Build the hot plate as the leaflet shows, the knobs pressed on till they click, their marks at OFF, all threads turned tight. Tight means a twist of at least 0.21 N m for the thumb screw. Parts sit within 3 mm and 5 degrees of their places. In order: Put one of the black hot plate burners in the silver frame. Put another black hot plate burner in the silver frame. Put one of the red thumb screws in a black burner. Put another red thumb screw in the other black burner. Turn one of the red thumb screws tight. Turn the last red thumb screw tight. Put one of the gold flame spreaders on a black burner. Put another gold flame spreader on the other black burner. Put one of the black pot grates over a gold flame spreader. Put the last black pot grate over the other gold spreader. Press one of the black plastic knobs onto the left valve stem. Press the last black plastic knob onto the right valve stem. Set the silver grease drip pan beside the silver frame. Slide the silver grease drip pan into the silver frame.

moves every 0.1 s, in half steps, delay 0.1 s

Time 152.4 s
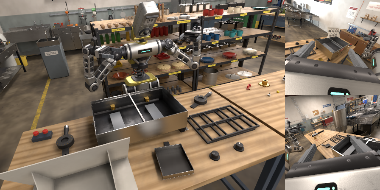C530 R459576517594507466465503406110e396643548 L578572561448509415414495552110e607639614

hold
R500494500 L500494500
R500480500e499480498 L500480500e500480500
R500466500e501466502 L500466500e497466499
R500460500e505460504 L500460500e496460500
R500468500e504468502 L500468500e497468499
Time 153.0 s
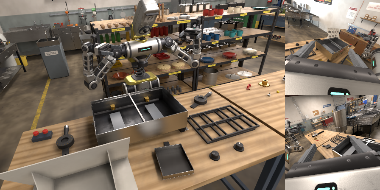C530 R459571517594507466465503406110e396639548 L578566561448509415414495552110e608635614

R500482500e501482502 L500482500e499482498
hold
hold
R478500472501508506500 L505530485508504495500
R453502440505518511500 L510562468519506488500
